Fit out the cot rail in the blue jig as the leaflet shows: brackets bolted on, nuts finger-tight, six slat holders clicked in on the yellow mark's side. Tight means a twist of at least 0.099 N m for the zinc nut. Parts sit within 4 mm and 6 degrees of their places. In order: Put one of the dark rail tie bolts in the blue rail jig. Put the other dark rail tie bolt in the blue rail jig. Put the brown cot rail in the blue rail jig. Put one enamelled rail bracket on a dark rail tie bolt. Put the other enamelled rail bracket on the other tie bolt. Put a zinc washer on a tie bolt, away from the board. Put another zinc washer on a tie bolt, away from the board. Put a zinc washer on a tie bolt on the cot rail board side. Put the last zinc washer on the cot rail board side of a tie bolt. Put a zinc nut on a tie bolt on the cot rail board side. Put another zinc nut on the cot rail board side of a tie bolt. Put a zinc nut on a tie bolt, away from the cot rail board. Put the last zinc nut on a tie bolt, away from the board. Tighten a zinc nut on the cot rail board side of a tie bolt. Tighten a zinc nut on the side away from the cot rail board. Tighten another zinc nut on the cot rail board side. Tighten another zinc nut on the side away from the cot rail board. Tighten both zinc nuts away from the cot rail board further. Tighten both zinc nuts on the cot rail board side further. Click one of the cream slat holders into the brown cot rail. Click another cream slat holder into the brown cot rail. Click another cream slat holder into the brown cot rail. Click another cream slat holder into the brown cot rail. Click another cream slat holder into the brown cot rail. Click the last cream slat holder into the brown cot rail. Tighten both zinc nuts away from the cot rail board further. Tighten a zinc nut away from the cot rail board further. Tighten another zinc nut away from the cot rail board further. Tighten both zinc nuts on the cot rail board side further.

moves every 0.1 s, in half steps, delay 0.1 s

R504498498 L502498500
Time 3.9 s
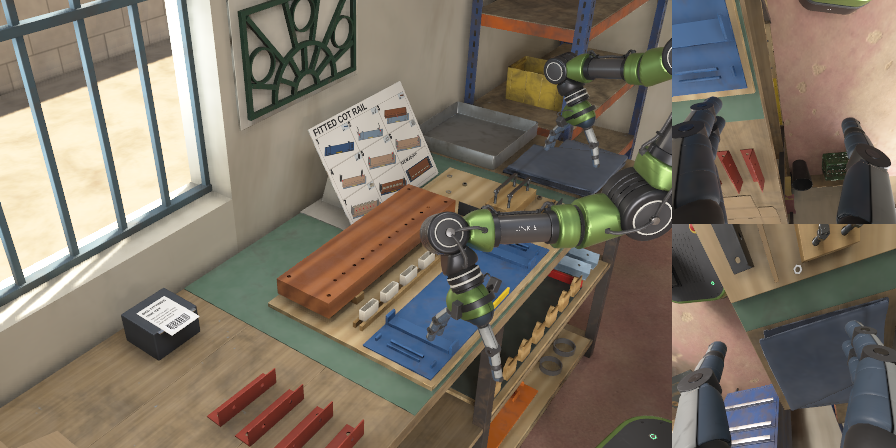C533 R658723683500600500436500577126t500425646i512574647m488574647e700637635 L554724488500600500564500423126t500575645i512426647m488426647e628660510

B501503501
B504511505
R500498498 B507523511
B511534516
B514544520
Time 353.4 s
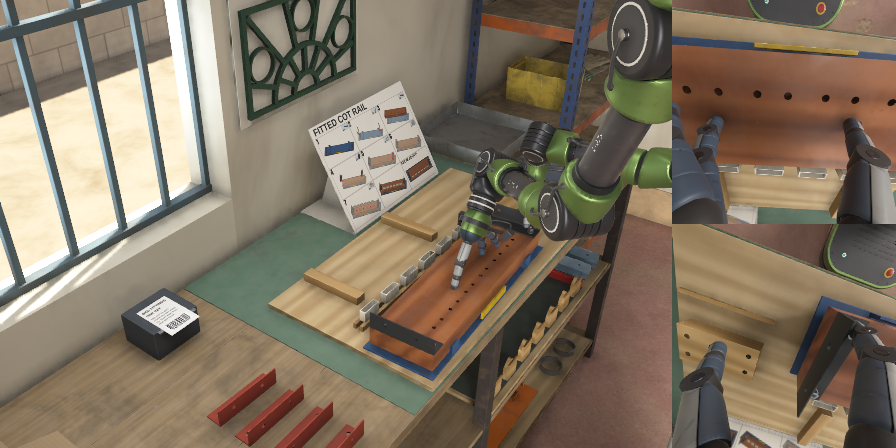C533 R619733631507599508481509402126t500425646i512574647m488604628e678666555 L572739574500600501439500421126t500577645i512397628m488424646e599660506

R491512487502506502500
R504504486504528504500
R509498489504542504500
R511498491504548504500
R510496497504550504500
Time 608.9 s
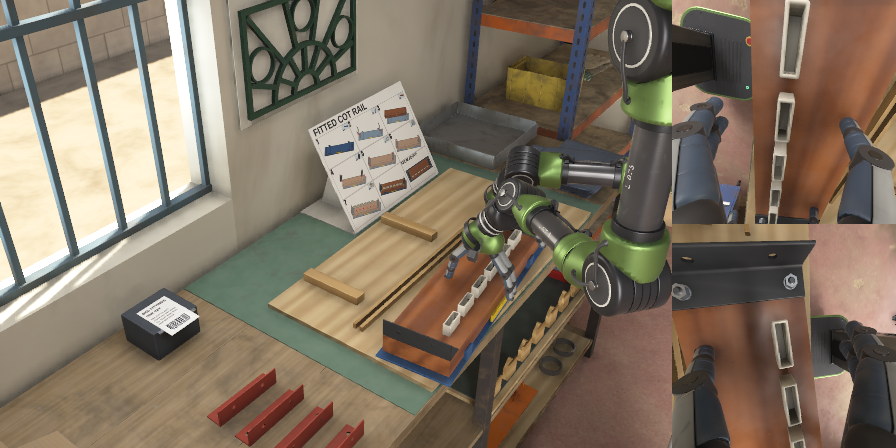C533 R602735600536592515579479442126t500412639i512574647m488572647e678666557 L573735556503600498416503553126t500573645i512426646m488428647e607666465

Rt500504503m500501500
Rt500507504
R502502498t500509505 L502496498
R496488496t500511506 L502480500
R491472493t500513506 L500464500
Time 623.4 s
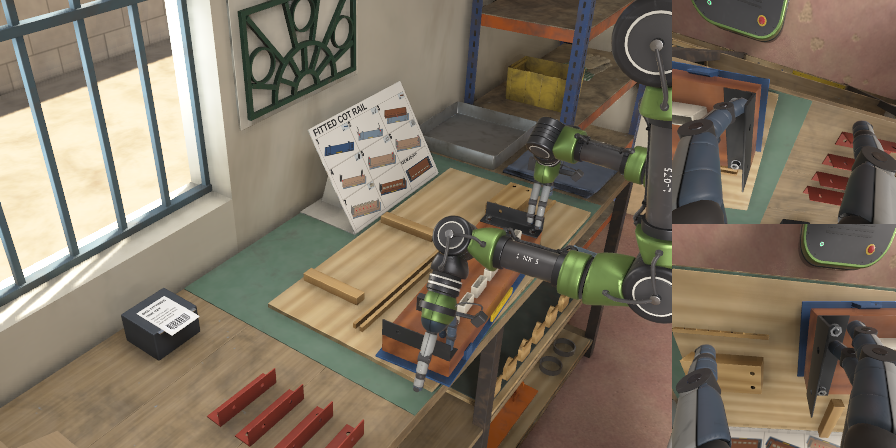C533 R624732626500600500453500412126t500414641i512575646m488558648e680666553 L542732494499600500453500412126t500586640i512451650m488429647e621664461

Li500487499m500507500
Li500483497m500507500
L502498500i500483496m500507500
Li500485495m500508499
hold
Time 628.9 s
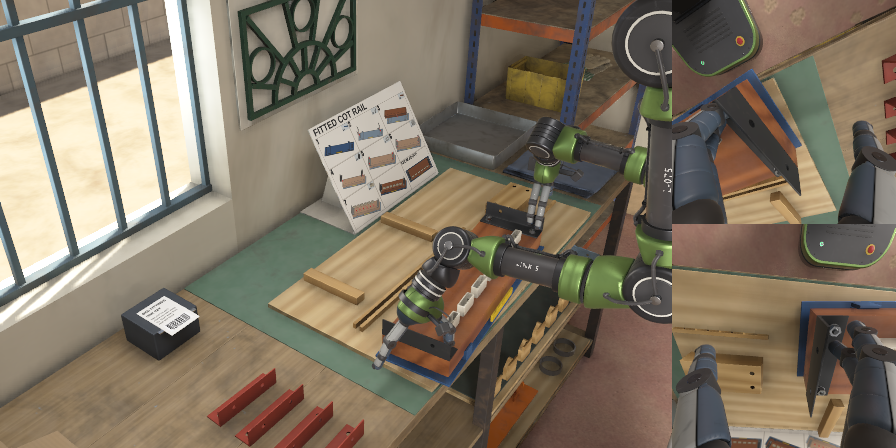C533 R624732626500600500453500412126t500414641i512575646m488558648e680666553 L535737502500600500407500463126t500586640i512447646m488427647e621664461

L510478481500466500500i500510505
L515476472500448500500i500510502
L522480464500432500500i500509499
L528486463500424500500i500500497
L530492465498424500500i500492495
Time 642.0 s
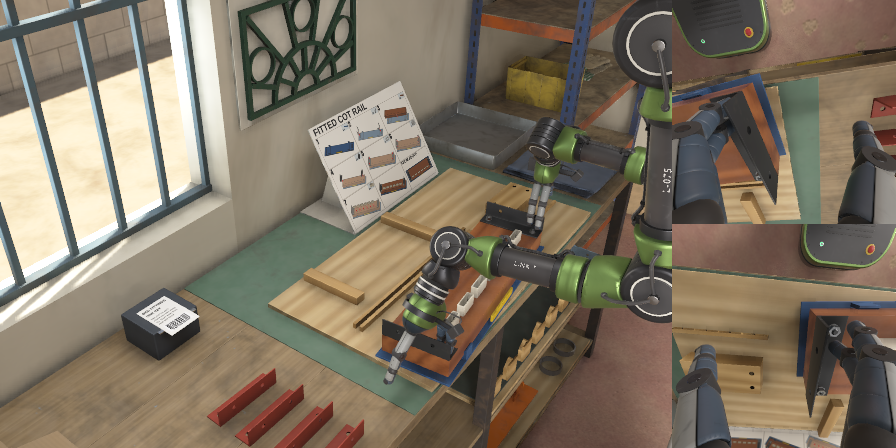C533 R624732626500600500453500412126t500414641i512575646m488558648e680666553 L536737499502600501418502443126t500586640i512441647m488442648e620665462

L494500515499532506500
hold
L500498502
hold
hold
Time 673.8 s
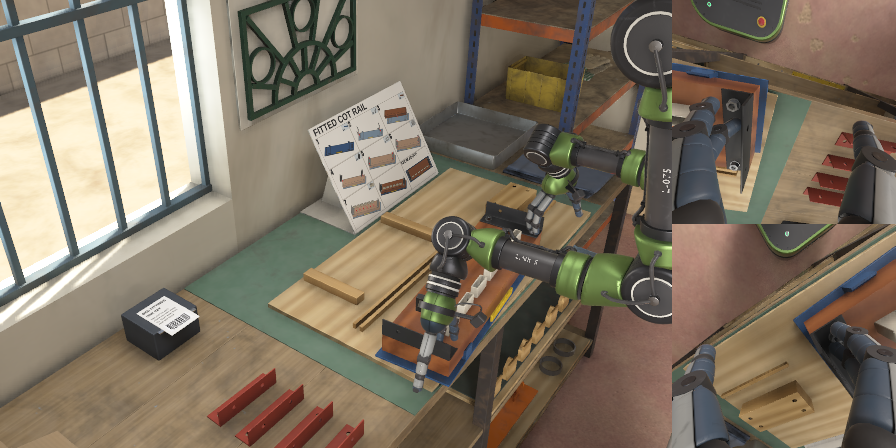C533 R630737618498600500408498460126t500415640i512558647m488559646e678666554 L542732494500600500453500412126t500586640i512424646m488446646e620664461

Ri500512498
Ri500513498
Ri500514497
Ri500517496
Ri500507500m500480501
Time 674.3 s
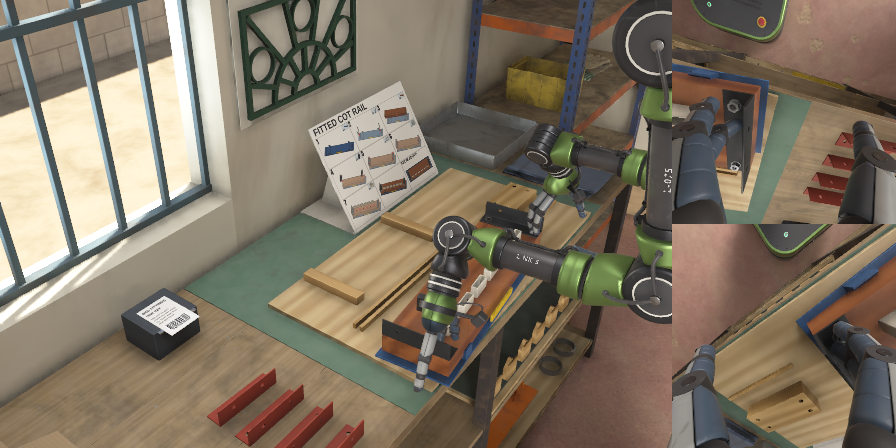C533 R631737618499600500407499463126t500415640i512561648m488561645e678666554 L542732494500600500453500412126t500586640i512424646m488446646e620664461

Ri500503501m500479501
Ri500502502
hold
Ri500506500
Ri500512498
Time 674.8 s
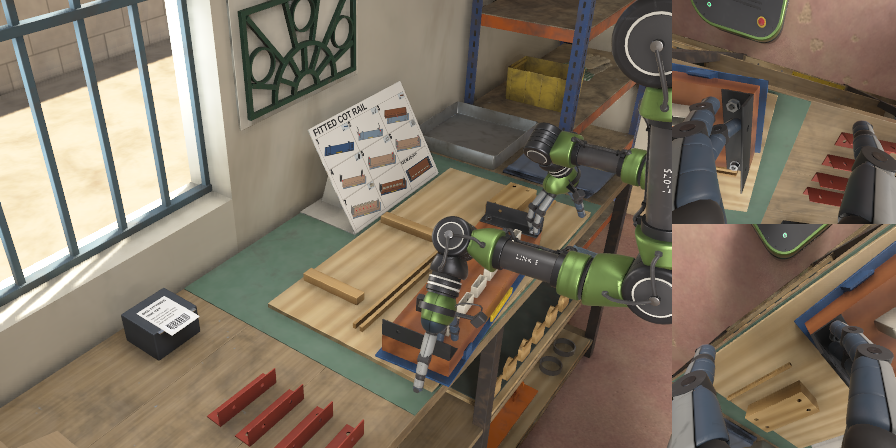C533 R630737618498600499407498462126t500415640i512559650m488558646e678666554 L542732494500600500453500412126t500586640i512424646m488446646e620664461

hold
hold
hold
hold
Ri500509494m500505501
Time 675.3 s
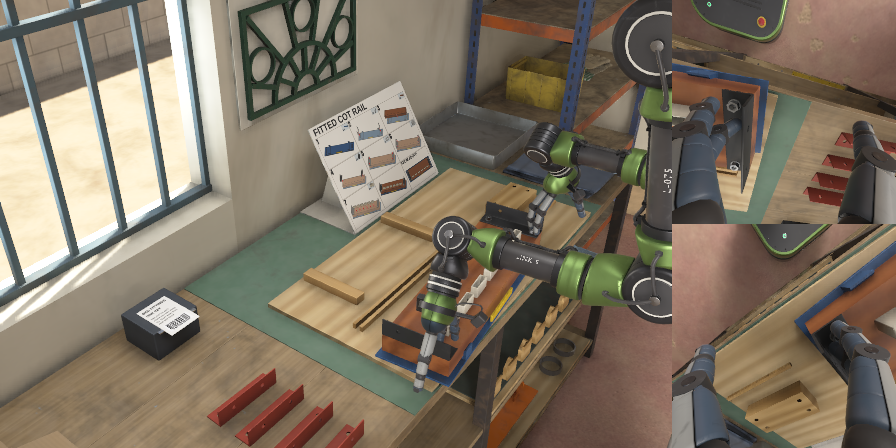C533 R631737618498600499407498462126t500415640i512560651m488558646e678666554 L542732494500600500453500412126t500586640i512424646m488446646e620664461

Rm500502502
Ri500509494m500499503
Ri500509494m500498504
Ri500508493m500498503
Ri500504495m500503502
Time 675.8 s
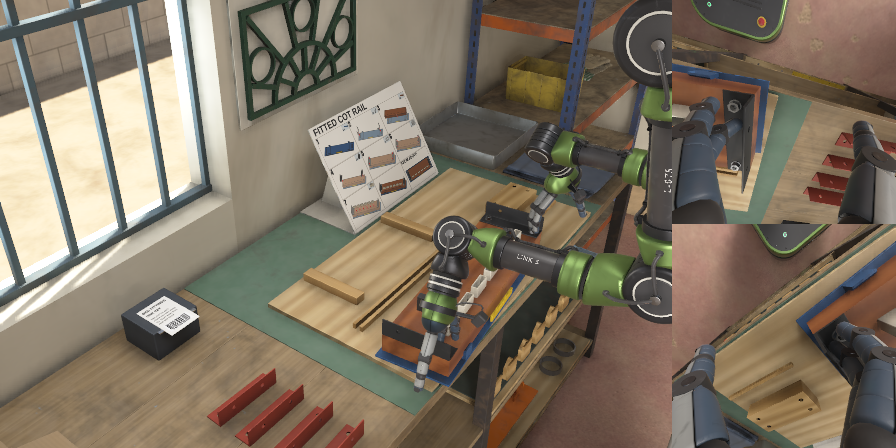C533 R631736618498600499407498463126t500415640i512565645m488559649e678666554 L542732494500600500453500412126t500586640i512424646m488446646e620664461

Ri500497500m500510499
Ri500494504m500517495
R502510496i500494505m500526491
Ri500495504
Ri500493504m500525490
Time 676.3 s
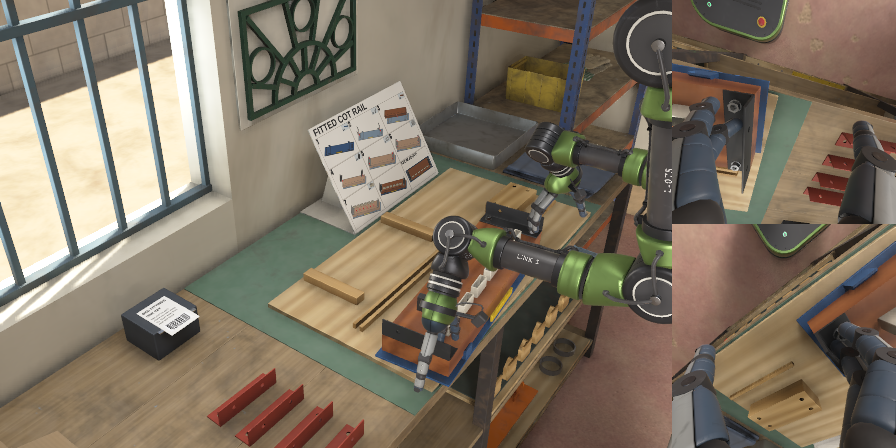C533 R632736618498600500407498463126t500415640i512566644m488562649e678666554 L542732494500600500453500412126t500586640i512424646m488446646e620664461

Ri500487505m500525490
Ri500483505m500525489
Ri500481504m500515492
R500502500i500485502m500497502
R504500500i500489500m500490506
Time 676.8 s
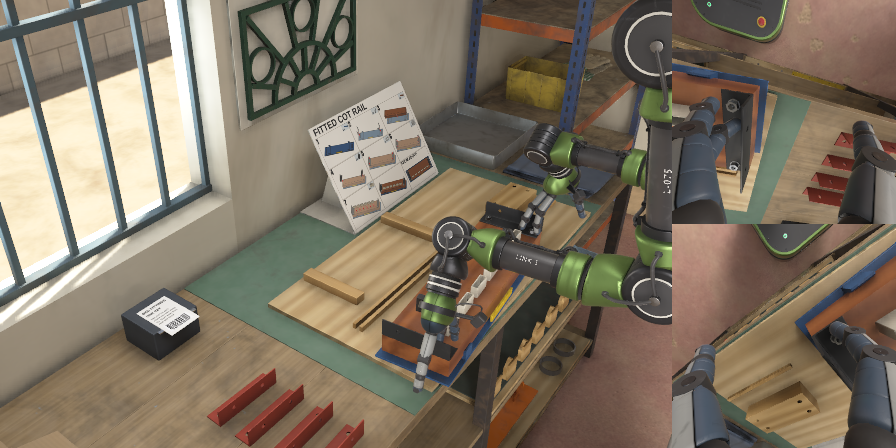C533 R631737618499600499407498462126t500415640i512557649m488589638e678666554 L542732494500600500453500412126t500586640i512424646m488446646e620664461

R504494502502498498500i500494498m500487507
R504488504502492498500i500500497
R497480512502476498500i500510496
R490476519500458498500i500511499
R483478528500440500500
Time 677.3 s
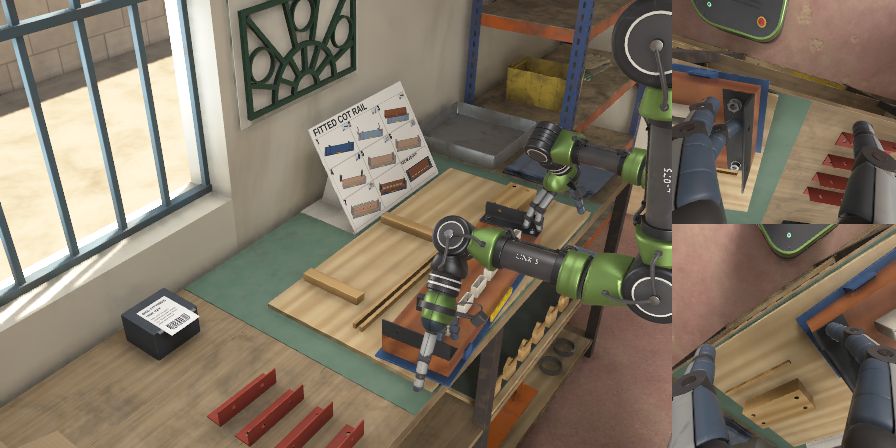C533 R631735619499600500411499455126t500415640i512555646m488576645e679666554 L542732494500600500453500412126t500586640i512424646m488446646e620664461

R476484532500426500500
R474490531502424500500
R473494527502426500500
R478496518502444500500
R487498509502466502500
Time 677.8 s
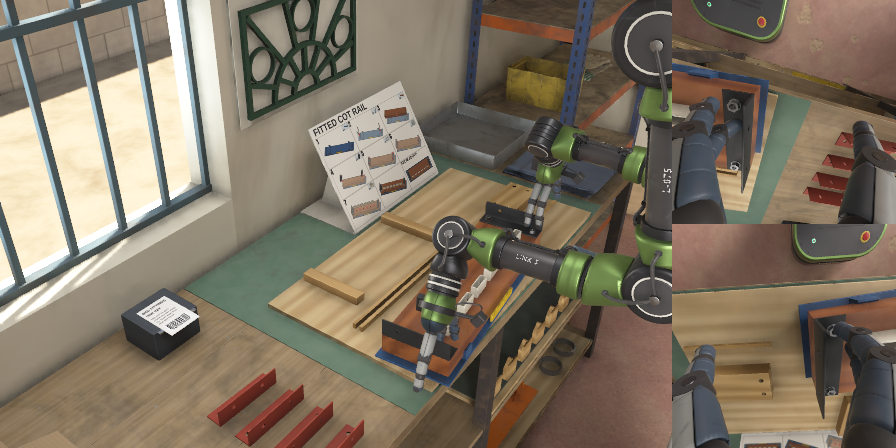C533 R625732625500600499444499417126t500415640i512561646m488576645e679666554 L542732494500600500453500412126t500586640i512424646m488446646e620664461

hold
hold
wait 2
Ri500503502
hold
Ri500504501
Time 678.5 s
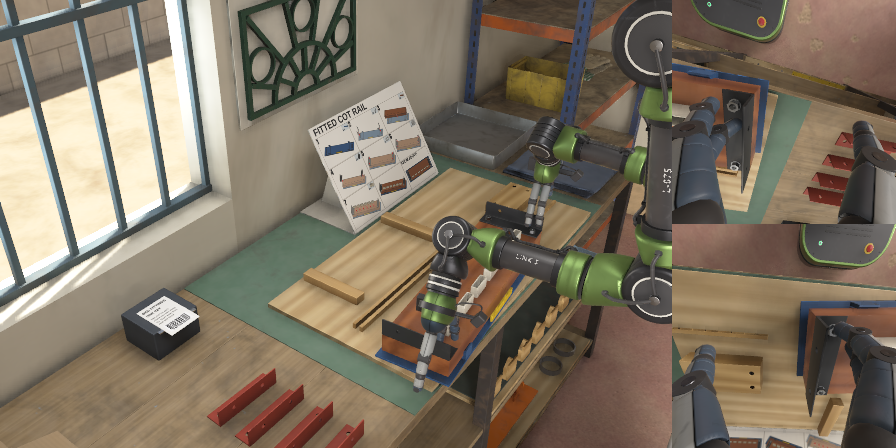C533 R624732626499600500453499412126t500415640i512562646m488576645e680666553 L542732494500600500453500412126t500586640i512424646m488446646e620664461

Ri500506500
Ri500508499
Ri500508499
Ri500506499
hold
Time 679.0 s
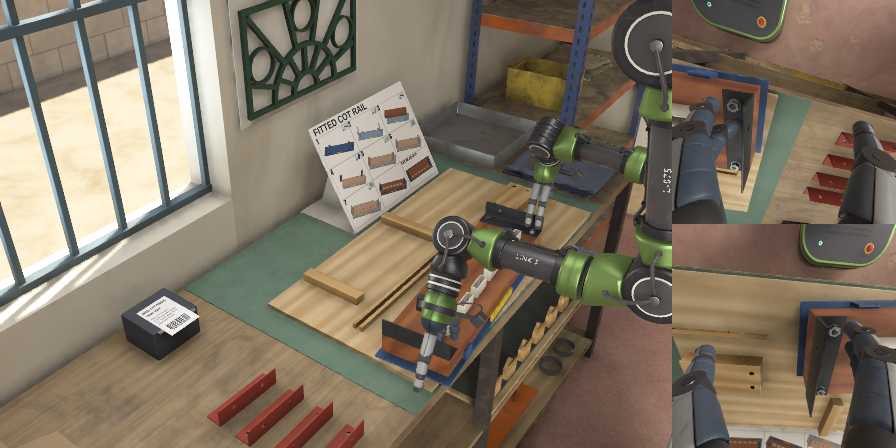C533 R624732626499600500453500412126t500415640i512574647m488576645e680666553 L542732494500600500453500412126t500586640i512424646m488446646e620664461

hold
R477498509 L484498516
R454496519500500498500 L464496536
R428494532 L442494554
R419496541 L429496560
R416498551 L419498557
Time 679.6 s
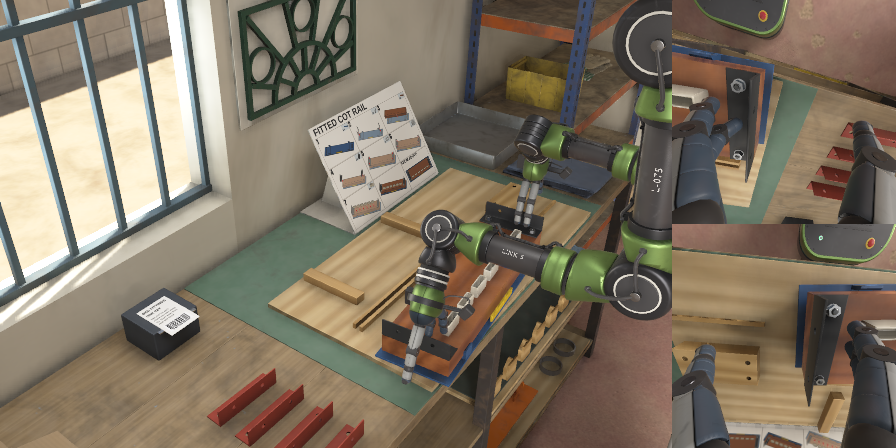C533 R616732629500600500453500412126t500415640i512576646m488576645e675666558 L535732500500600500453500412126t500586640i512424646m488446646e615666465

R423502558 L418500549
R435502557 L423500538502500500500
R450502549 L435500527
R468500531 L458500515
R486498515
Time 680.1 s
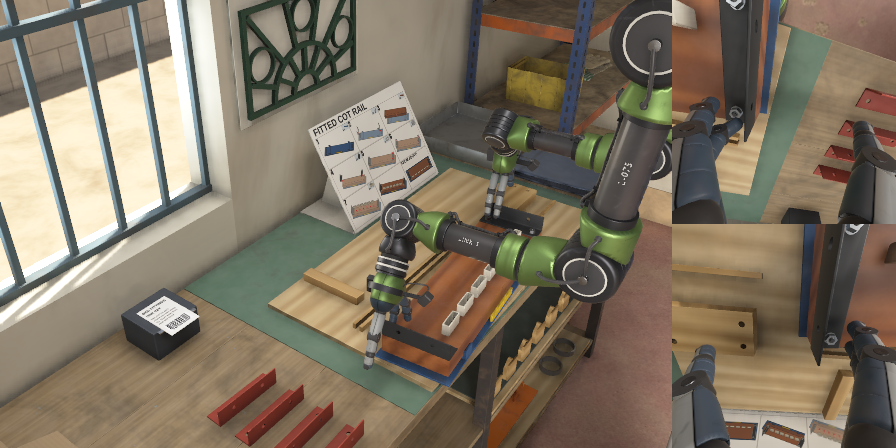C533 R601732641501600500453500412126t500415640i512575646m488576645e660664570 L519732509500600500453500412126t500586640i512424646m488446646e599666476

L496498502500500500500
hold
hold
hold
Ri500496500 L500500500
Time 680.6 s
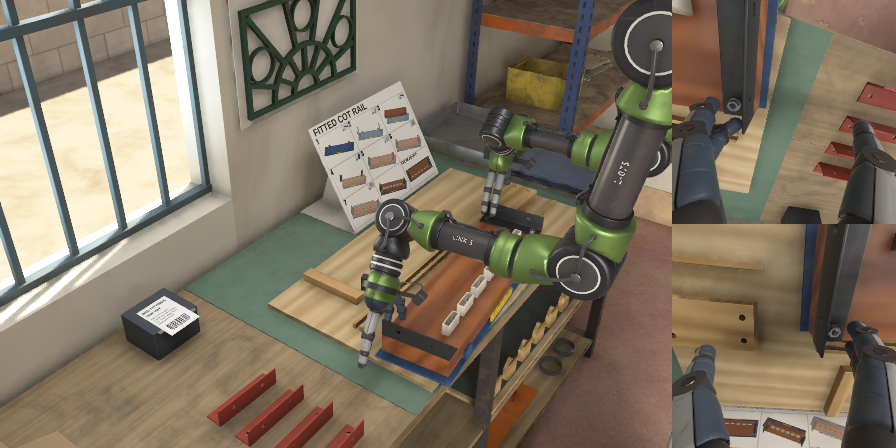C533 R600732642500600500453500412126t500415640i512575646m488576645e658664572 L517732510500600500453500412126t500586640i512424646m488446646e597666478

Ri500495500
Ri500495500
Ri500493500
Ri500491501
Ri500491500
Ri500491500
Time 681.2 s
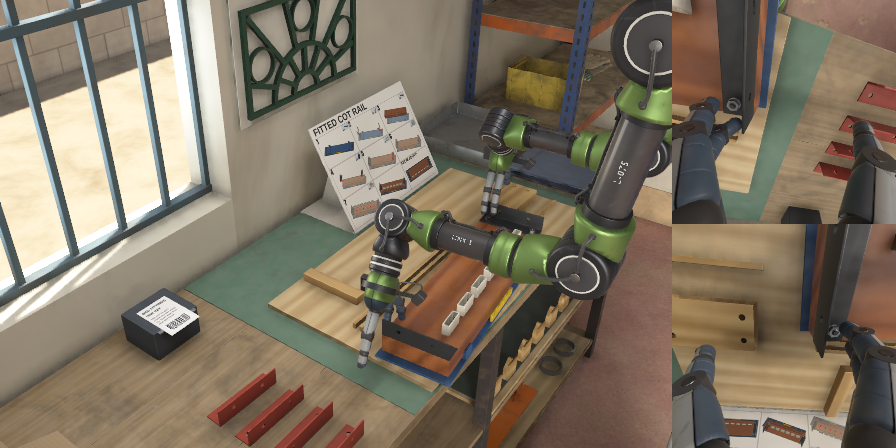C533 R600732642500600500453500412126t500415640i512566647m488576645e658664572 L517732510500600500453500412126t500586640i512424646m488446646e597666478

Ri500491499
hold
Ri500497500
hold
hold
R500512498500502500500 L502512498500502500500
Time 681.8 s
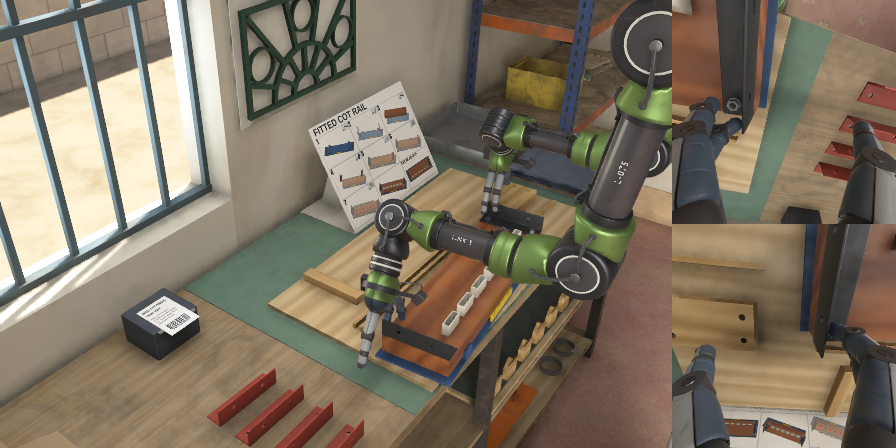C533 R600732642500600500453500412126t500415640i512555647m488576645e658664572 L517732510500600500453500412126t500586640i512424646m488446646e597666478

R500524498500504500500 L500524496500506502500
R500530498 L500530496
R502526498 L500528498
R502516498 L502518498
hold
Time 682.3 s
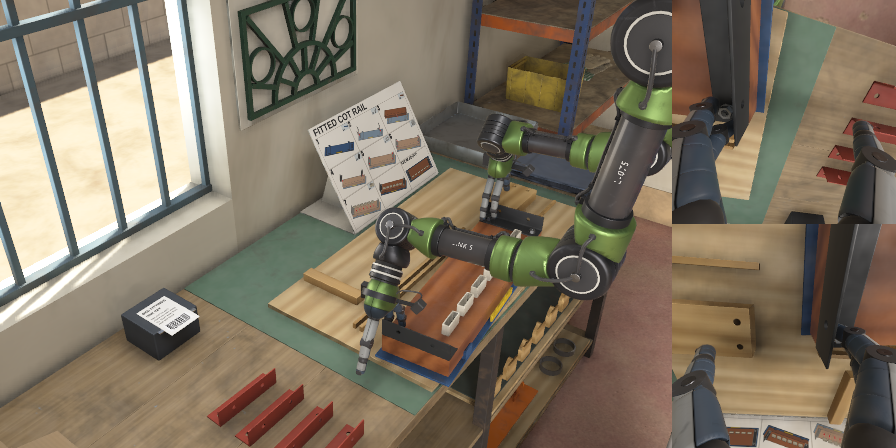C533 R600737642500600500451500413126t500415640i512554647m488576645e657664573 L517737510500600500451500413126t500586640i512424646m488446646e597666478

hold
Lm500500501
R500504498502500500500
hold
Lm500500501
Ri500500501 Li500503499m500492500
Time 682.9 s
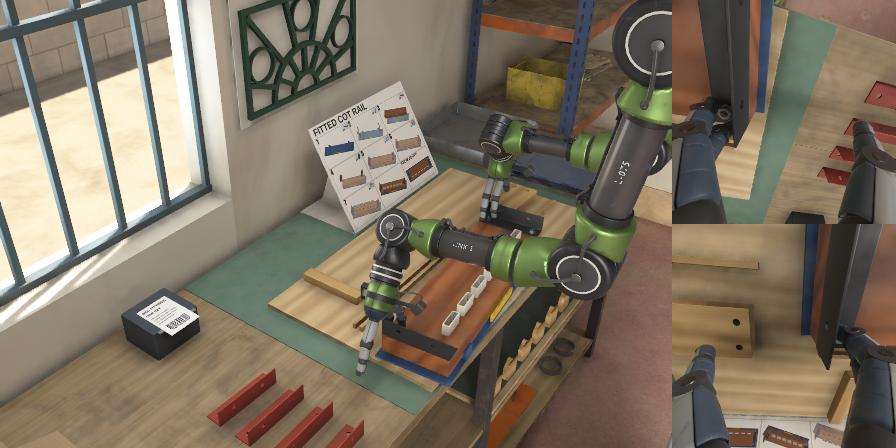C533 R600737642500600499451499413126t500415640i512554646m488576645e656664573 L517737510500600501451501413126t500586640i512424646m488446647e597666478

Lm500490500
Li500504500m500488499
Li500506500m500487498
Ri500501501 Li500509501m500484497
Lm500483496
Ri500502500 Lm500481495
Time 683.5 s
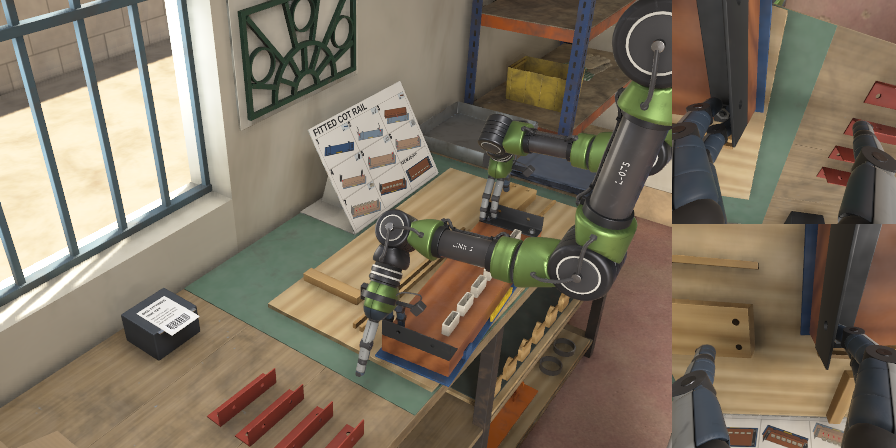C533 R600737642500600499452499413126t500415640i512553647m488576645e656664573 L517737509500600501451501413126t500586640i512428645m488442647e597666478

Ri500503499 Lm500479494
R502506500i500504499 Lm500477493
Ri500505499 Lm500476492
Lm500475491
hold
Ri500503501 Lm500508503
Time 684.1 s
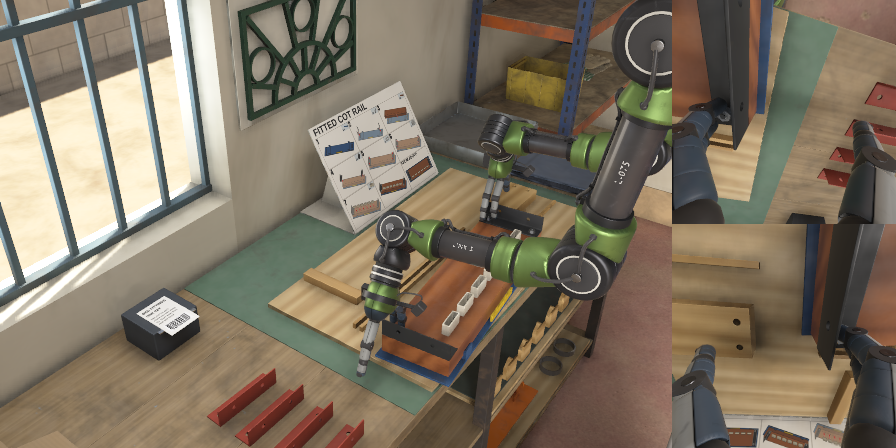C533 R600737642500600499452499413126t500415640i512556646m488576645e657664573 L517738510500600501451500413126t500586640i512432645m488418640e597666478

Ri500501501 Lm500516506
Ri500508501m500493501 Lm500517507
Ri500511499 Lm500511504
Ri500514498m500493501 Lm500516505
Ri500519496m500492501 Lm500519505
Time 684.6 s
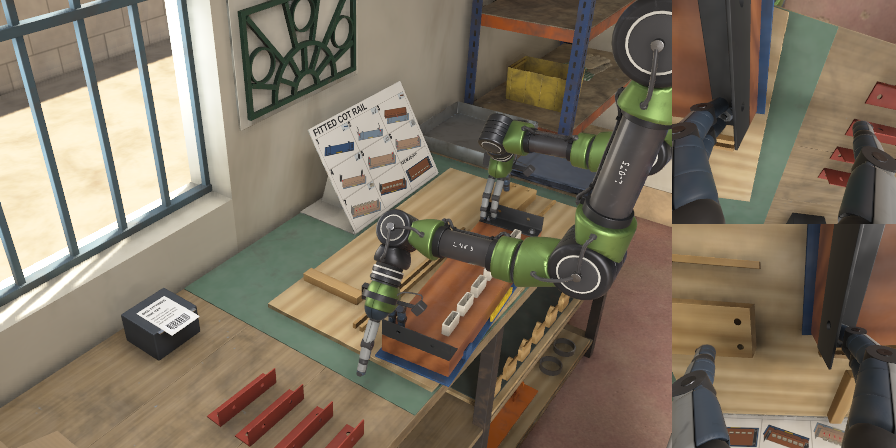C533 R600737642499600499452499413126t500415640i512556647m488572646e657664573 L517738510500600500450500413126t500586640i512433646m488428644e597666478

Ri500522494m500490501
Ri500524493 Lm501515504
Ri500525492m500490502 Li499500500m501513503
R499504492i500525492 Li499500500m501512503
Ri500525491
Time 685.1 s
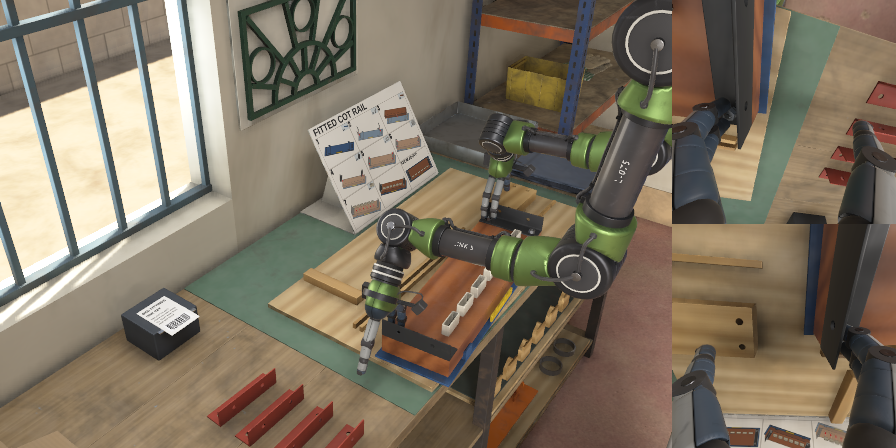C533 R600737643499600499451499413126t500415640i512560646m488569645e657664573 L518737511500600500450500413126t500586640i512435646m488432646e597666478

hold
hold
R506502485502520498500 L490502501500518500500
R515502478502538498500 L481502506500536500500
R519502472500552498500 L477502511500550500500
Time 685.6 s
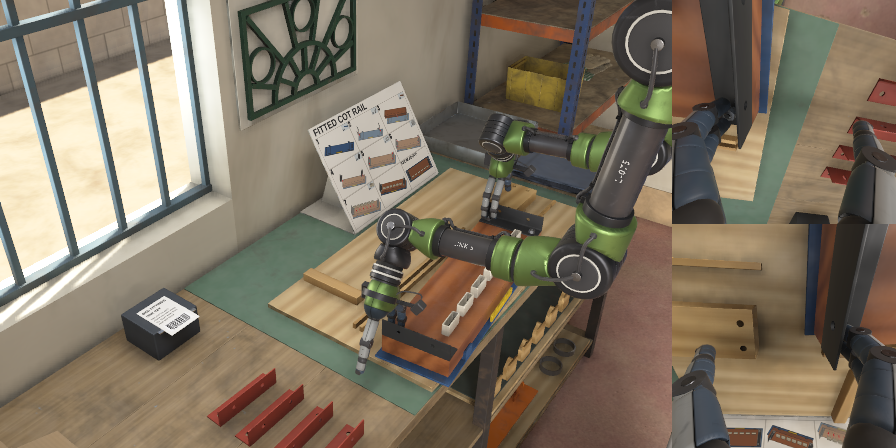C533 R601737642499600500447499415126t500415640i512560646m488568645e657664573 L517737511500600501446500416126t500586640i512435646m488433646e597666478

R519504470500556498500 L474500513498554500500
R518504468500556498500 L476500517498556502500
R516504466500556498500 L478502520500556502500
R512502465500558498500 L481502522500558502500
R510502467500554498500 L484502520500554502500
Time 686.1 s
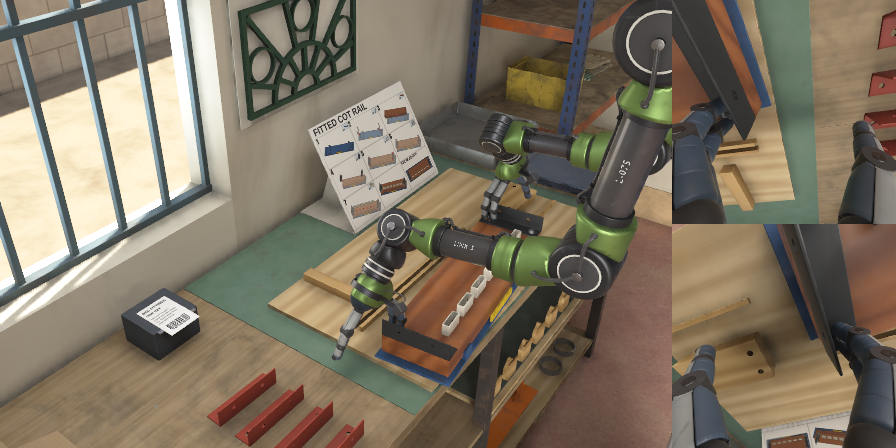C533 R606737638499600500418499443126t500415640i512560646m488569645e656663573 L512737515500600500418501443126t500586640i512432645m488436647e597666478

R505502476500540498500i500505501 L488502513500540502500
hold
Ri500504501 Li500504501
Ri500508500 Lm500506501
R500504498502502496500i500513498
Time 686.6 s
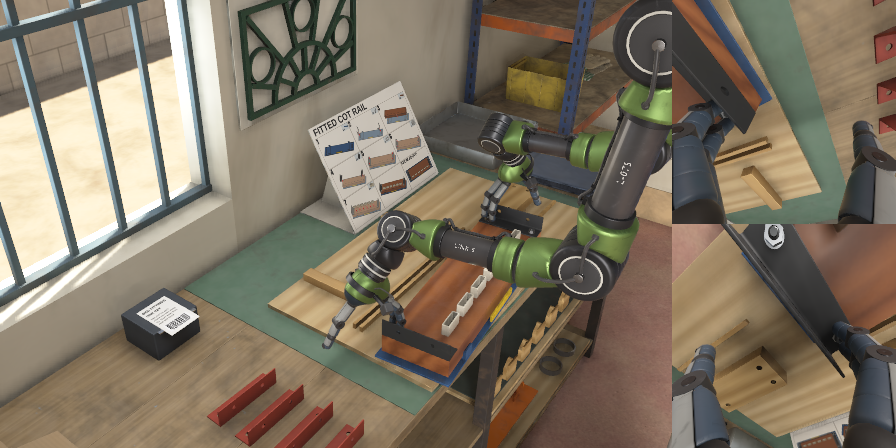C533 R607737634498600499408498461126t500415640i512560647m488569645e656663573 L511737518500600501408500461126t500586640i512431645m488437647e597666477

Ri500518495
Ri500523492
Li500516502m500498501
Li500517502m500502503
Lm500505504
hold
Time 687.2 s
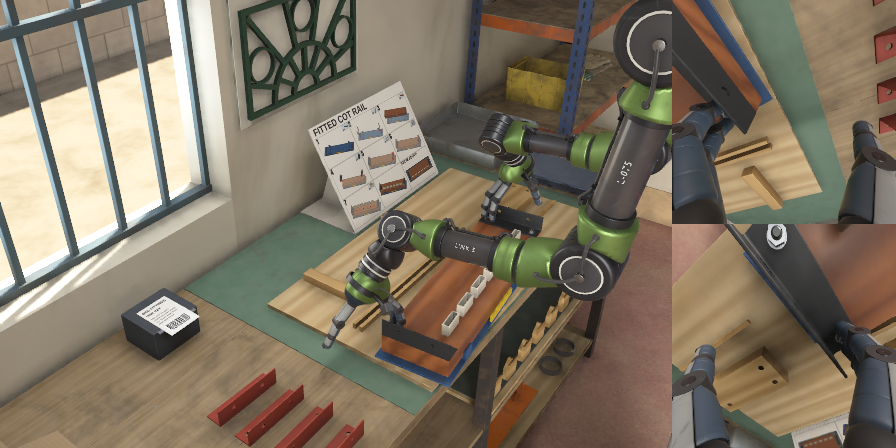C533 R607737634499600500408499461126t500415640i512563648m488571644e656663573 L511737518500600501408500462126t500586640i512434645m488436648e597666477

Lm500502502
Li500508502m500496500
hold
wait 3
Li500496502m500491494
Li500499503
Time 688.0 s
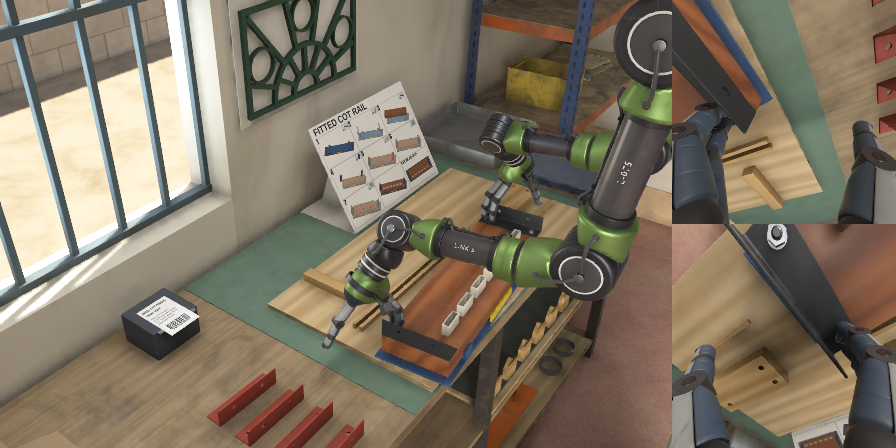C533 R607737634499600500408499461126t500415640i512563647m488571644e656663573 L511737518501600501408501462126t500586640i512439646m488434650e597666477

Li500501503m500491494
Li500499502m500491493
Li500495500m500502498
Li500491499m500506502
Li500485496m500509504
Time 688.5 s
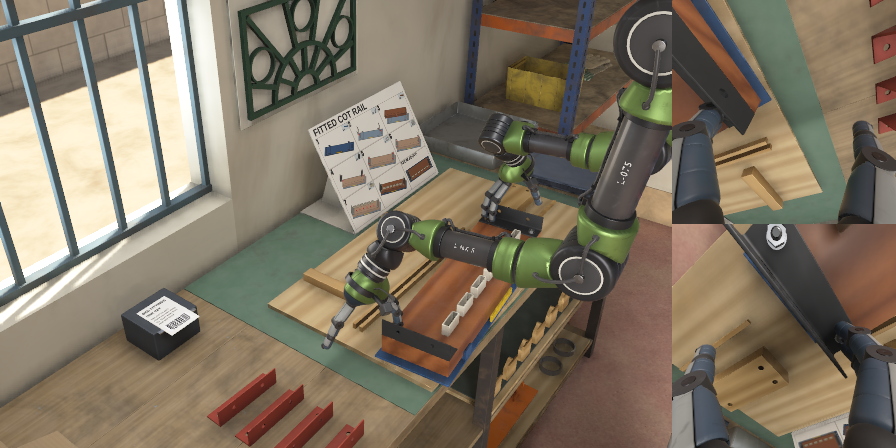C533 R607737634499600500408499461126t500415640i512563647m488571644e656663573 L510737517500600500407501462126t500586640i512437649m488423642e597666477

Li500480493m500506504
L500502500i500478489m500508504
Li500492496m500511505
Li500504501m500513505
Li500511505m500513504
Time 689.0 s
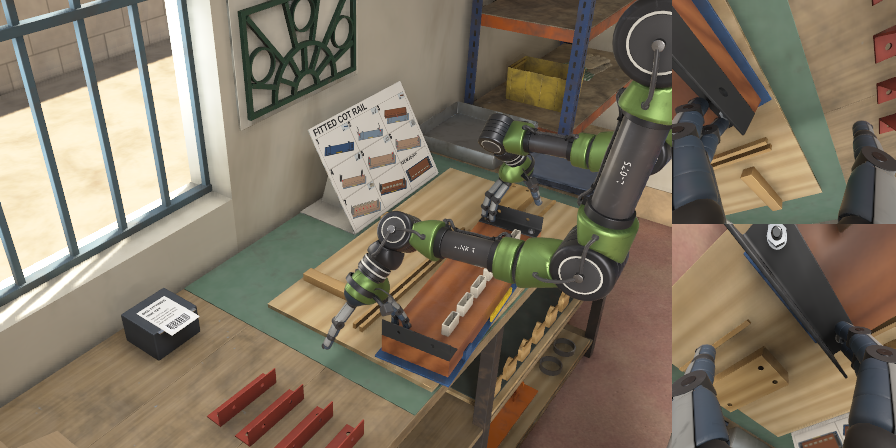C533 R607737634499600500408499461126t500415640i512563647m488571644e656664573 L510737518500600500408500462126t500586640i512413640m488431647e597666477

Li500510504m500513503
Lm500512501
Ri500502502m500482503 Li500503501m500508500
Ri500498503 Li500501501m500504499
Ri500496504m500482503 Lm500500498
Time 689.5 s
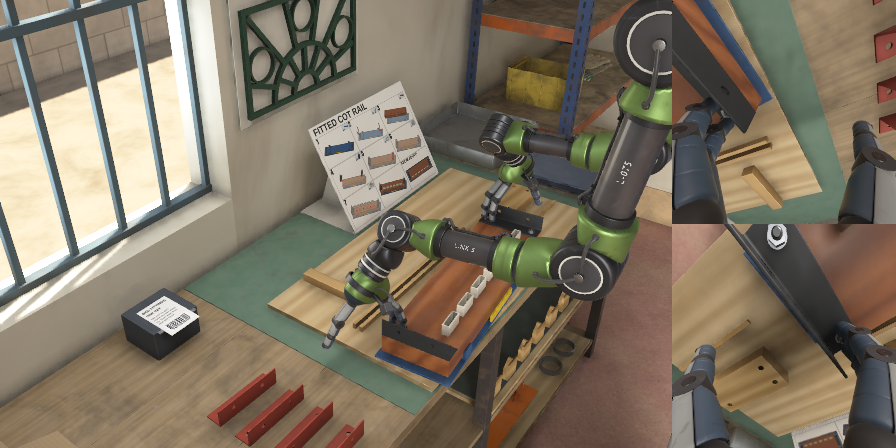C533 R607737634499600500408499461126t500415640i512563648m488571644e656663573 L510737518500600501408501462126t500586640i512424645m488437648e597666477

Ri500501502 Lm500497498
Ri500509499 Lm500495498
Ri500518495m500489502 Lm500494500
Ri500526491 Lm500497501
Li500501500m500501503
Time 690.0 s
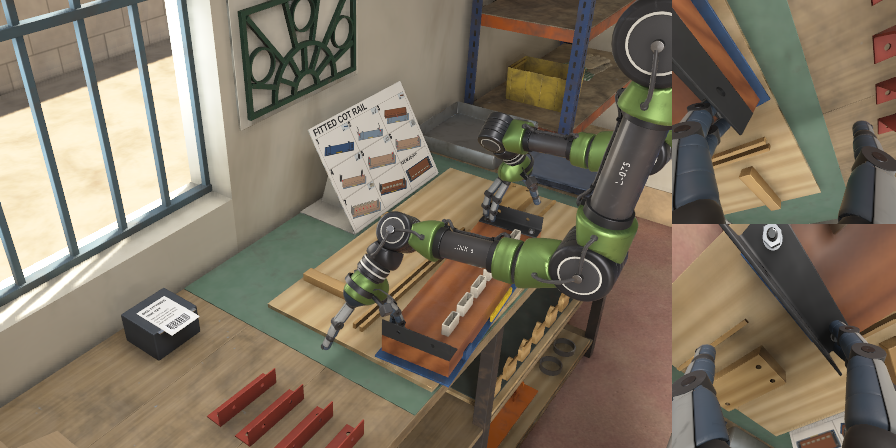C533 R607736634498600499408498461126t500415640i512559652m488563645e656664573 L510738518500600501408500461126t500586640i512425645m488432645e597666477

Lm500503503
Ri500514495 Lm500505503
Ri500520491 Lm500506502
Ri500521491 Lm500507501
Ri500524490 Lm500505500
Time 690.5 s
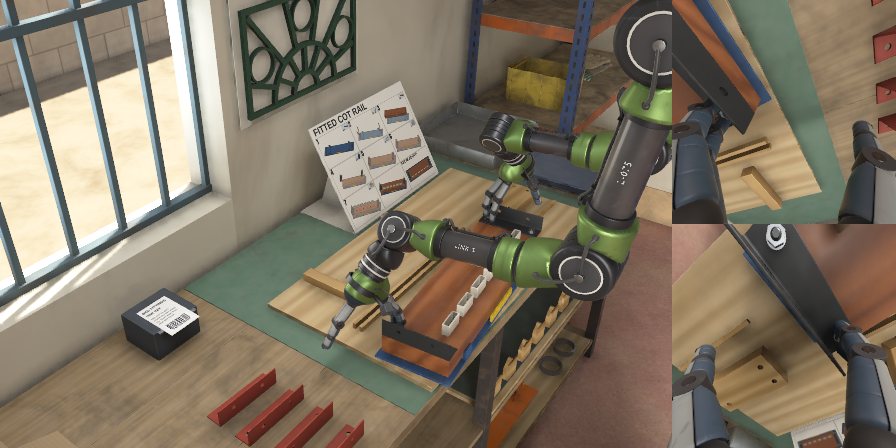C533 R607737634498600499408498461126t500415640i512562651m488565645e657664573 L510737518500600501408500462126t500586640i512426646m488431648e597666477

Ri500525490 Lm500502498
Ri500509494m500504501 Lm500501498
Ri500509494m500501502 Lm500501498
Ri500509494m500498503 Lm500502499
Ri500509494m500497504 Lm500502501
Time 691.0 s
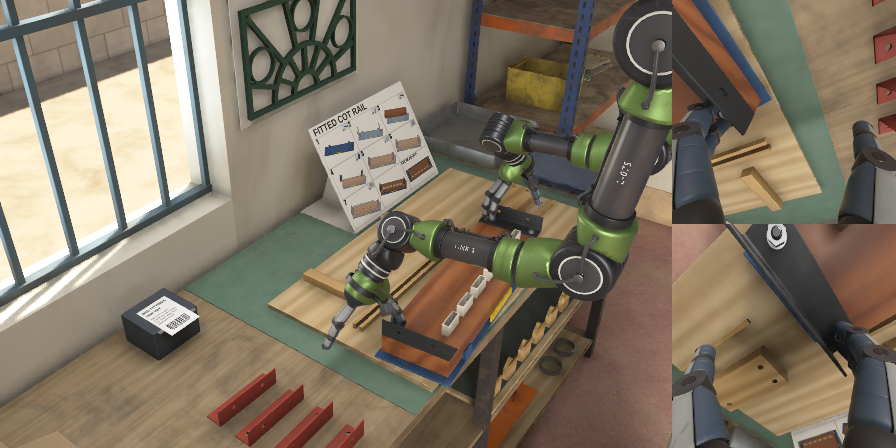C533 R607737634498600500408498461126t500415640i512562648m488569645e657664573 L510738518500600500408500462126t500586640i512425645m488432645e597666477

Ri500509493m500495504 Lm500502502
Rm500496504 Lm500505504
Ri500512495m500500502 Li500500501m500508505
Lm500509505
hold
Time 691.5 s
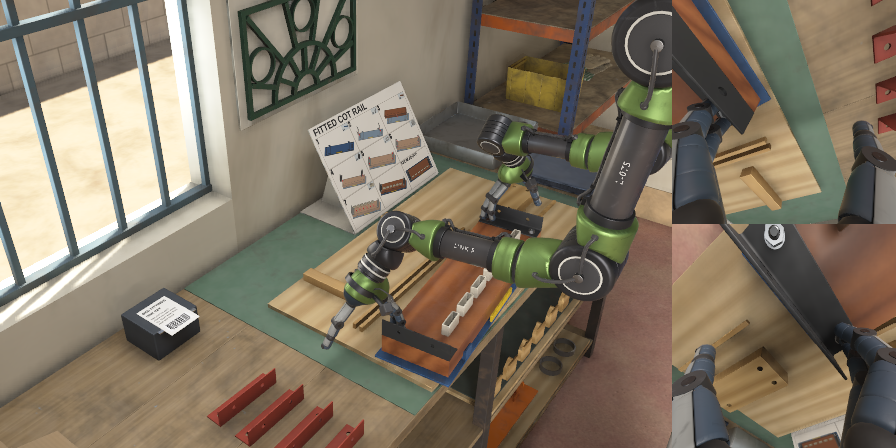C533 R607737634499600500408499461126t500415640i512561643m488574647e656663573 L510737518500600501408500462126t500586640i512425646m488433647e597666477

Li500501500
Lm500506500
Lm500501498
Lm500495495
Lm500494495
Lm500495495
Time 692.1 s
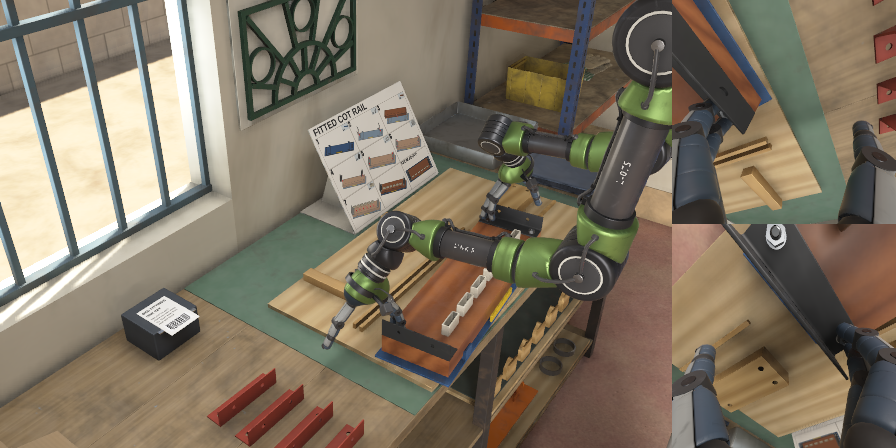C533 R607737634499600500408499461126t500415640i512563643m488575647e656663573 L510737518500600501408500462126t500586640i512426646m488433647e597666477

L502498498i500499500m500497498
R498496500 L502494498m500501501
R496490502500498498500 L502490498500498500500i500499499m500505505
R496482504500492498500 L503482494500492500500m500504504
R491478511500476498500 L505478489500476500500i500501500m500505503
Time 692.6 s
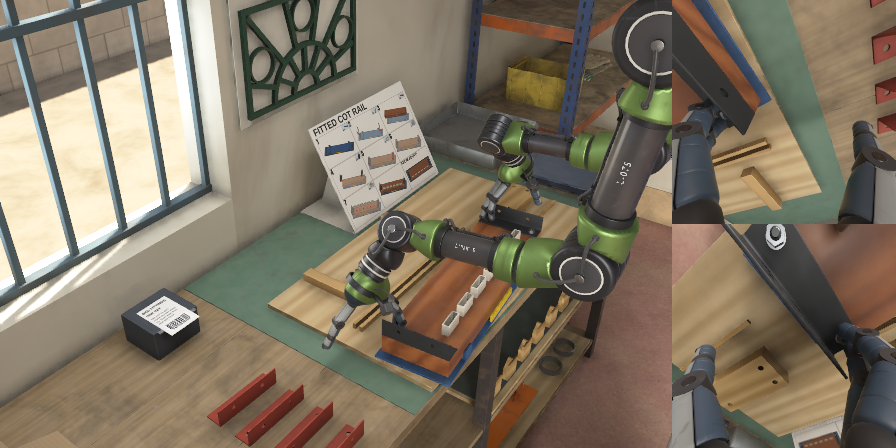C533 R607737634500600500408500461126t500415640i512564643m488574647e656663573 L511737517500600500408500462126t500586640i512425646m488429644e598666477

R490476519500456500500i500493505m500506495 L513474477500456500500m500506503
R483478526500438500500i500491506m500504497 L521478470500438500500i500500501m500502501
R479482530502428500500 L528484467500428500500m500499500
R473490529502424500500m500501500 L530490469500424500500i500499500m500498499
R471494525502428500500 L529496473500428500500
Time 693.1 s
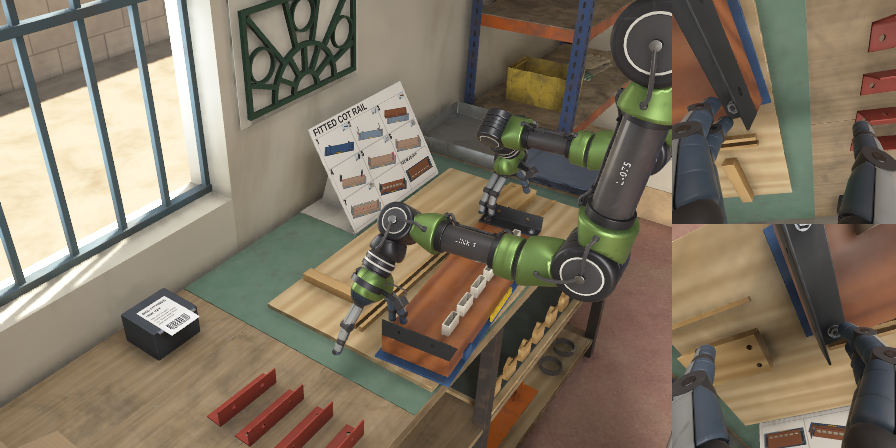C533 R604733638500600500425500434126t500415640i512564646m488576645e657664572 L513733513500600501425500434126t500586640i512425646m488434648e598666477

R476498519500442500500 L524498481498442500500
L515500488498466498500
hold
R500498500502496502500
R502498498 L502498498500500500500
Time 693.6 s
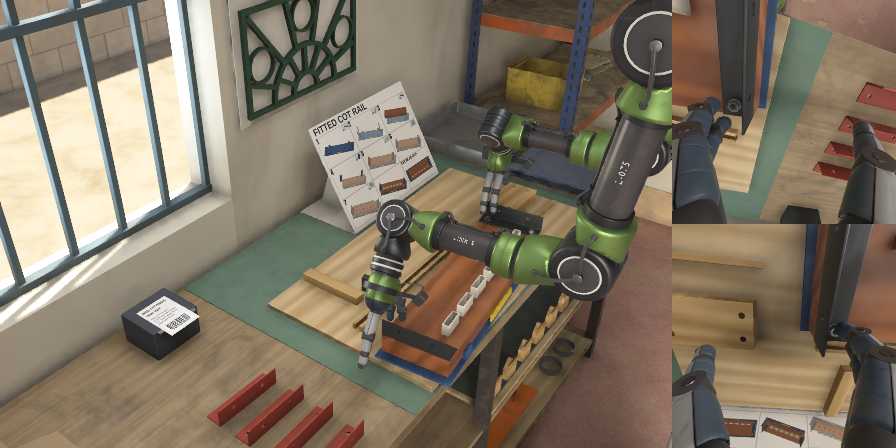C533 R599732642501600500454500411126t500415640i512562647m488576645e657664572 L518732510500600500454500411126t500586640i512424646m488433647e597666477

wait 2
Ri500504501
hold
Ri500505501
Ri500507499
Ri500508499
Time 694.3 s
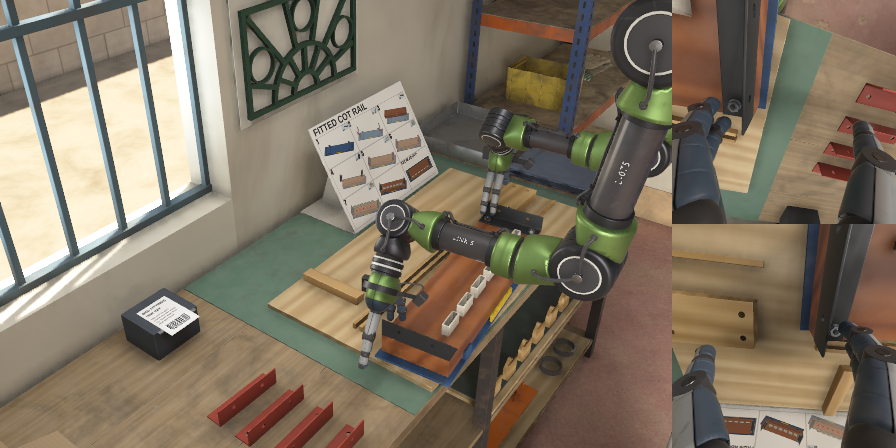C533 R599732642500600500454500411126t500415640i512568648m488576645e658664572 L518732510500600500454500411126t500586640i512424646m488433647e597666477

hold
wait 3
Lm500509500
hold
Lm500509500
Lm500507499
